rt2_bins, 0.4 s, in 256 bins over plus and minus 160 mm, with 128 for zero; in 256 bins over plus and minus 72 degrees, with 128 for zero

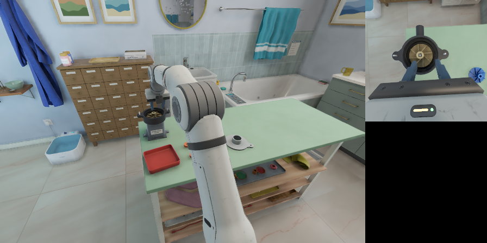R 760 107 1023, 42 5 -90, 13 -99 0, 46. Camera 11 132 1419, 81 -18 -55, -21 -98 0

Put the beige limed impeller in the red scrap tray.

0 143 143 115 129 128 132 148
